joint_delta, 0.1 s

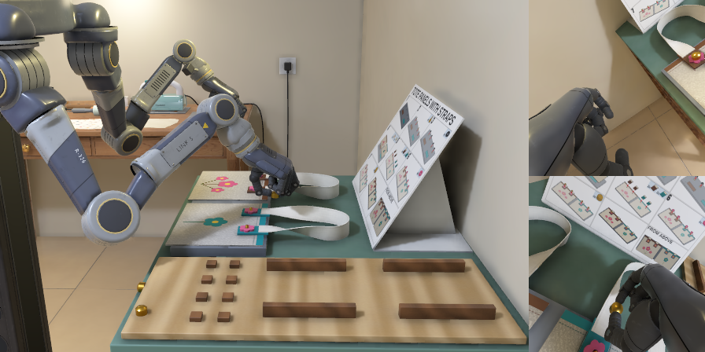R joints 10 38 -48 94 11 -84 45, 533 -10 57, 0 17 -99, 100 0 0, 5, tips 17 32 106, 18 60 108, 7 45 62, -10 43 56, -22 41 51. L joints 87 38 -41 112 51 -102 -17, 374 440 127, 0 0 -100, -100 0 0, 30, tips 16 -16 107, 16 -78 108, 6 -44 74, -10 -40 66, -21 -39 60. Torso joints 532. Base. Camera 571 -1152 473, -5 95 -30, 100 5 -1

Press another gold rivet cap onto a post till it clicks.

R420520489478473484576495t500504498i501494497m500499501r500499500l500500500 L501499500500500501499501t500501500i500500500m500500499r500500500l500500500 B500500500
